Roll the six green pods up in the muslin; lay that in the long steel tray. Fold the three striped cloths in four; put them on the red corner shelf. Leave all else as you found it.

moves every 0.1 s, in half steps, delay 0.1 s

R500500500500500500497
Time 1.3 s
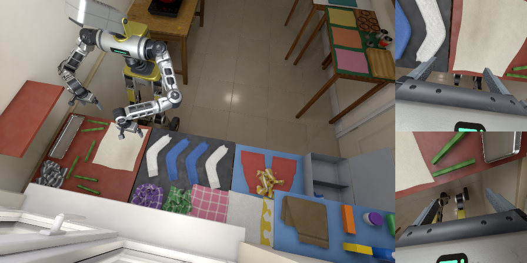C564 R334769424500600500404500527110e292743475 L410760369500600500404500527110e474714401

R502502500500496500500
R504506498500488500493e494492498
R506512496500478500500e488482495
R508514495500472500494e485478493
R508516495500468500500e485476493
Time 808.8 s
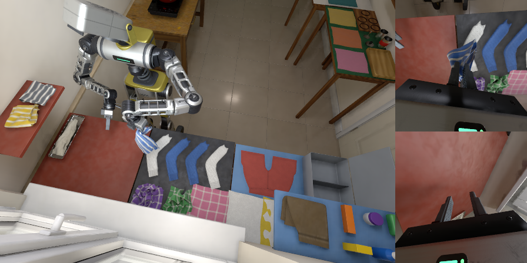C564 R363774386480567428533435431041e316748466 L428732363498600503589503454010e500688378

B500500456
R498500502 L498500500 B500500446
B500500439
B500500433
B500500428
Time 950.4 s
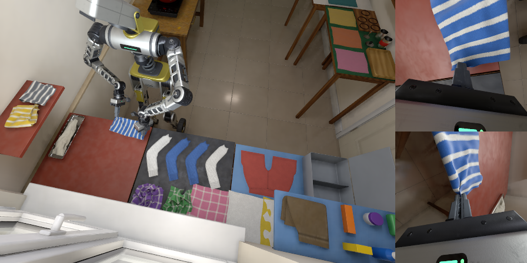C564 R364795420480567428482426436003e322747507 L415794383478595478568531567000e485699394

L498512494513500489500
L500508496
L500504496502500498500
L500502496
L500500498
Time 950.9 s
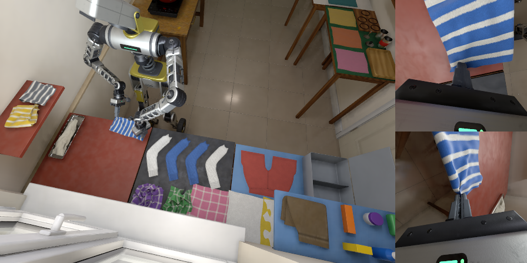C564 R364795420480567428482426436003e322747507 L415797382488599488571517569000e478699393

L502490500496500504500
L506480500492500507500
L514476503487500513500
L523476506483500519510
L529478508480502522508
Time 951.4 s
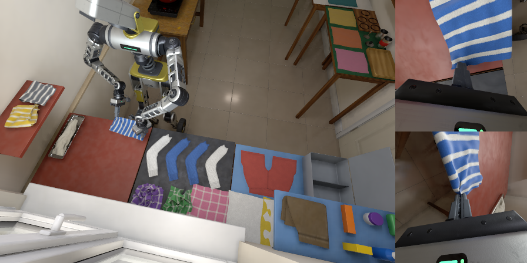C564 R364795420480567428482426436003e322747507 L416794382482597482569525567000e484697394

L531482508478504522509
L529484510478504524500
L529484510480502524500
L525486506483502519500
L516490503487502513500
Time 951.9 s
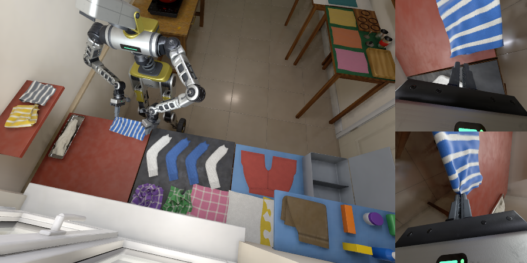C564 R364795420480567428482426436003e322747507 L424788384462585465562552558008e505701401

L508496501
L502498500498500502505
hold
hold
L500502500500500500497
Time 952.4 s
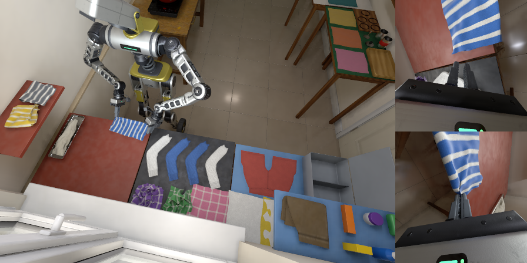C564 R364795420480567428482426436003e322747507 L427787384456581460559559555013e511703405

hold
hold
hold
R500498498501496508500 L510496501500498500503
R500494496499490516500 L522492502498496500507
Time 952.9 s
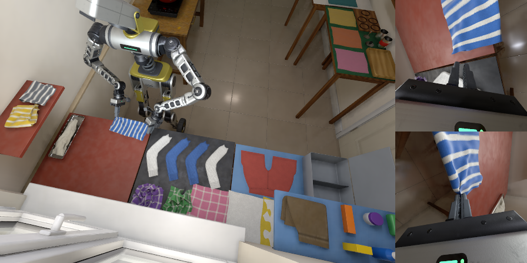C564 R364795420480567428482426436003e322747507 L427787384456581460559559554010e511703405

R500492494500484522500 L532490502496494502500
R497492492500480528500 L538488501496494504505e536492525
R499490492500480530500 L542488503496494506500e540490531
R499490492500480530500 L542488503494492504505
R501490492502480530500 L542488503494492504500
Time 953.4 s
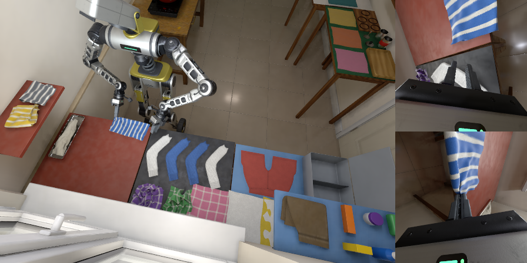C564 R364793418477562425508425435003e321747504 L435784385456578455555563556022e520701412

R501490492502482532500 L542486501496492504507
R501490490502482532500 L542488503496492504500
R501492490504482532500 L541490507494492504510
R503492492504482532500 L541490509494492504500
R503494492504482532500 L541490511494492504511
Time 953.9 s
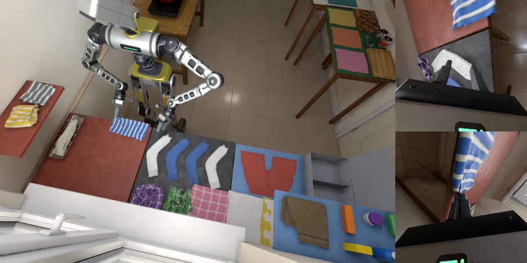C564 R364790415473556422542434438003e321748499 L447781386457574448548567557044e530700422

R505494492506484532500 L541492513494492504500
R505492490506484532500 L539492513496494504505
R505494492508484531500 L533494510496494502500
R503496492508484531500 L521496507
R505498492510482529500 L510500503
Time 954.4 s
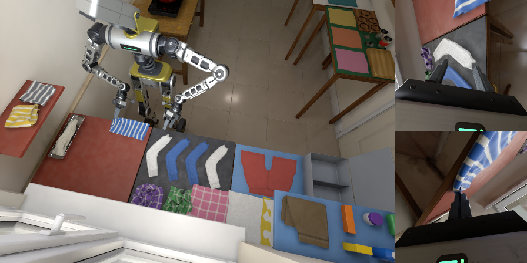C564 R366788413469552420569455444003e322749495 L458778389458570442541571556060e538697434

R507498489510484529500 L502500500500498502500
R507498491510484531500
R507496491510484531500 L500500500500500500500
R507498491512484531500
R509500489514484529500e504498470
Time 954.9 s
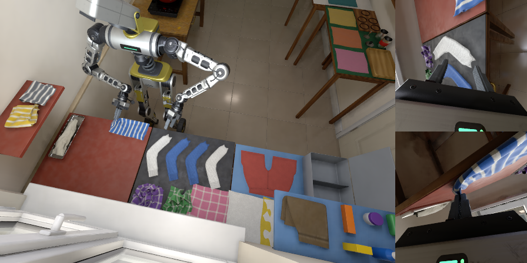C564 R367788411466550420587484453003e323749489 L459778390458569441540572557060e538696435

R509500491514484529500
R509500491514484529500
R509500491514484529500
R511498491512484529500
R511500491512482529500
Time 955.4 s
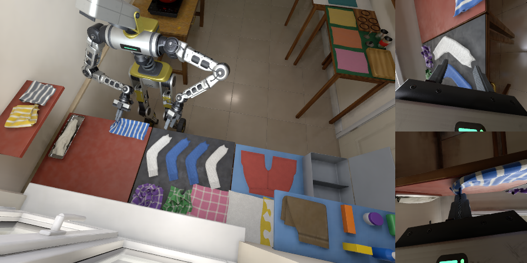C564 R370788408464550421593516467003e325749482 L459778390458569441540572557060e538696435

R511500491514482529500
R511500491514484531500
R511500491514484529500
R512500493514484529500
R511498491514482529500
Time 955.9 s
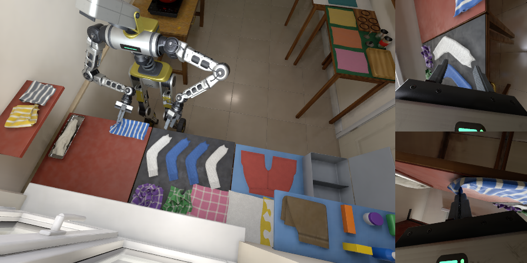C564 R373788406463550422588545487003e328749476 L459778390458570442540572557060e538696435

R514500493516482529500
R514498493514484529500
R514500493514484529500
R513500491514482529500
R516500493514482527500
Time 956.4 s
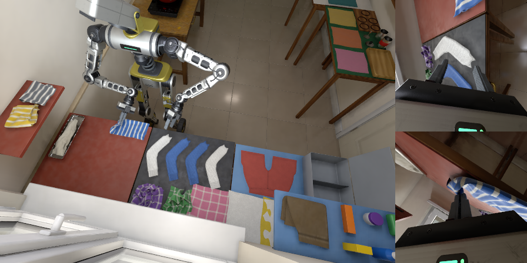C564 R377787404461550423572569508003e331749469 L459778390458569442540572557060e538696435

R514498493516484527500
R514500493516482529500
R516500493514482529500
R516500495514482527500
R516498493514482527500
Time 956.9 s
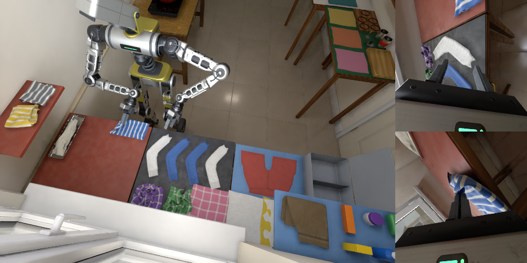C564 R381787402460550423547583530003e334747462 L459778390458570442540572557060e538696435

R518498493514482527500
R520498493514486523500
R527498492509490513500
R533496492
R536494493500498500500
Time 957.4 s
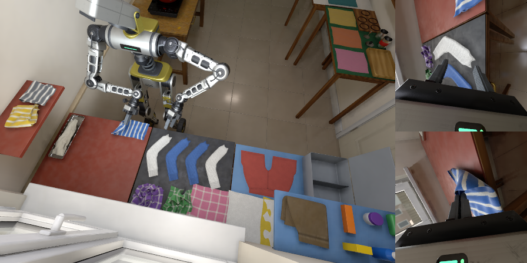C564 R386787399461550423523586545003e339746456 L459778390458570442540572557060e538696435

R536494493
R536494493500498500500
R538494493500496500500
R538492495500494500500
R536494495
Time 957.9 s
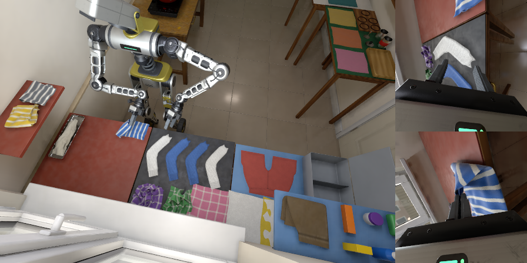C564 R397785398462550422522586545003e347747453 L459778390458570442540572557060e538696435

R522496496
hold
hold
hold
L489504493504502498493
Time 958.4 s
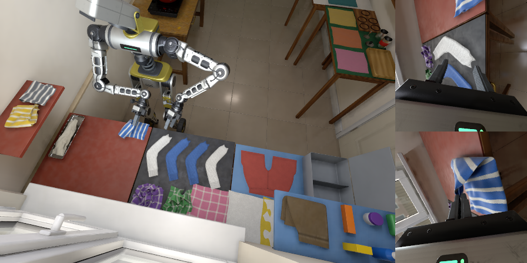C564 R401784397463550422521586546003e351747452 L459778390458569442540572557060e538696435

L475508486508506493481
L462510477511510489500
L456512473513510487488
L452514471515510487500e451494427
L452514471515510487487
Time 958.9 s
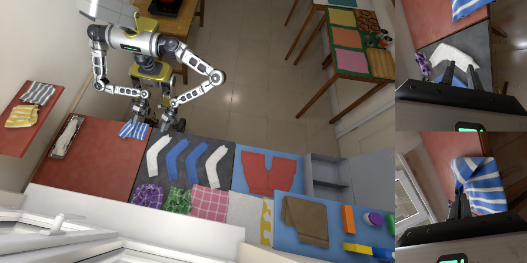C564 R401784397464550422521586546003e351747452 L450781385461578451550563560029e532698425

L452512471515512487500
L452514473515512487493
L451516482515508485500e432492443
L449518492517506485500
L448520504517506485500
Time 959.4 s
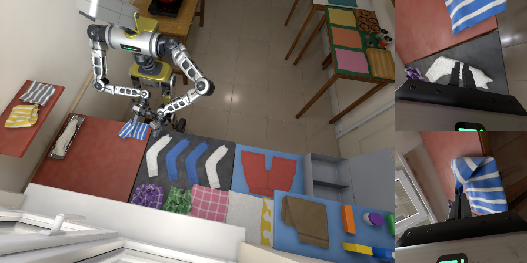C564 R401784397464550422521586546003e351747452 L437785378468589467563546562008e515695406

L447520512515504485492
L447520516513502485500
L449522516513502485500
L451526516515502485500
L453528514515502487500
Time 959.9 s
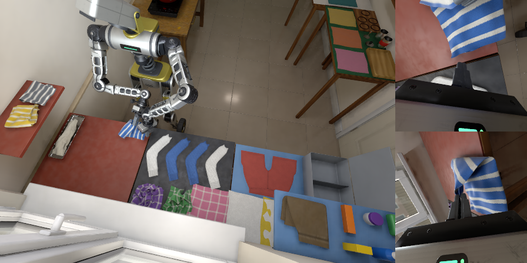C564 R401784397464550422521586546003e351747452 L422791381480596481571527565000e493695396

L467526510509502489500
L482522507506500494500
L492512503
hold
L500500500500500500500
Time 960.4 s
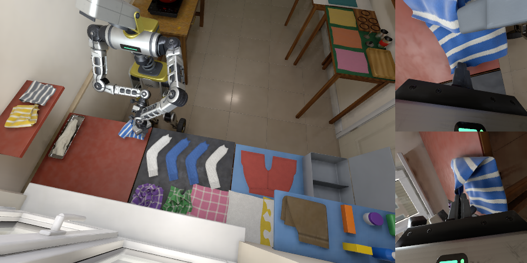C564 R401784397464550422521586546003e351747452 L416797383487598488573518566000e480699393

hold
hold
L500504500
hold
L500502500
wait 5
L500502500
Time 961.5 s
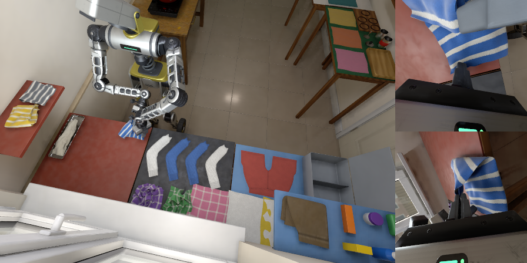C564 R401784397464550422521586546003e351747452 L416797383487598488573517566000e480699393

hold
L500500500
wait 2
R508500501500498498500
R516500503498494496500
R525500506498494496500 L500502500
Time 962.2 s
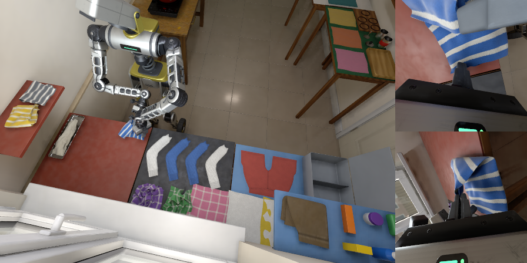C564 R402784397464550421521586546003e351747452 L416797383487598488573517566000e480699393

R529500506500494496500
R533502508502490494500 L500500500
R533504508502488494500
R531508510504486494500
R529512510506486496500e499492490 L500502500
